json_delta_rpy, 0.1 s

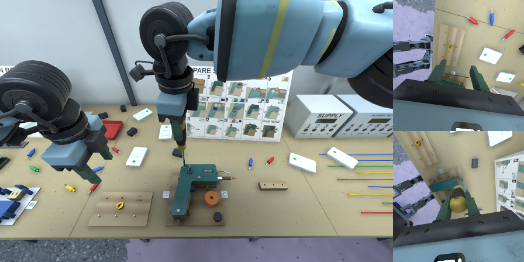R 464 41 237, 1 1 -100, 99 -14 1, 31. L 397 236 177, -1 0 -100, 100 0 -1, 57. Base. Head 0 45. Camera 200 0 498, 71 0 -71, 0 -100 0

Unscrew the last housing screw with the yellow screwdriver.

{"right": {"position": {"x": -0.7, "y": 0.1, "z": 0.0}, "rotation": {"roll": 0.4, "pitch": -0.2, "yaw": 12.0}, "grip": 0.00}}
